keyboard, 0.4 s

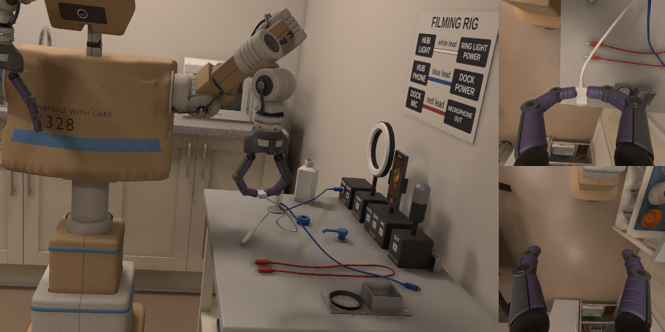R -453 237 1002, 0 100 0, 99 0 13, 126, tips 0 -74 146, 0 74 147. L 60 353 1057, 0 100 0, 96 0 28, 10, tips 0 14 128, 0 -14 129. Base. Camera 533, 3 26 96, 99 -11 0

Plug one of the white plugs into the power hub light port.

L> a5 r8 s9 q1 x10
